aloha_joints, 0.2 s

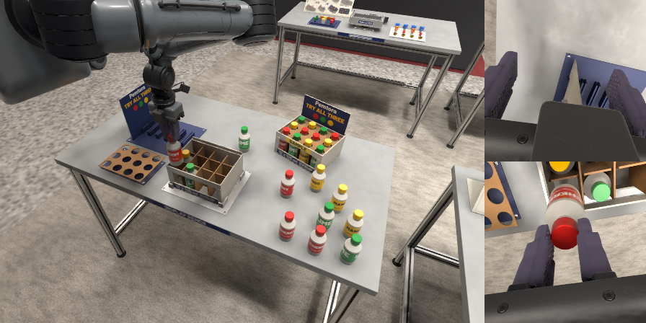R joints 84 24 -117 129 -70 -23 -3, 264 -108 237, 0 0 -100, 26 -97 0, 27. L joints 33 2 28 79 -37 -109 28, 576 392 285, 7 0 -100, 32 -95 2, 94. Torso joints 651. Base. Camera -164 -766 826, 56 46 -68, 64 -77 1
[0.570, 0.039, 0.484, 1.376, -0.641, -1.907, 0.496, 1.00, 1.463, 0.421, -2.045, 2.249, -1.216, -0.397, -0.054, 0.29, 0.651, 0.000, 0.000, 0.000]

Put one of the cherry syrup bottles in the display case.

[0.570, 0.040, 0.484, 1.376, -0.641, -1.907, 0.496, 1.00, 1.461, 0.424, -2.046, 2.246, -1.214, -0.399, -0.060, 0.00, 0.651, 0.000, 0.000, 0.000]
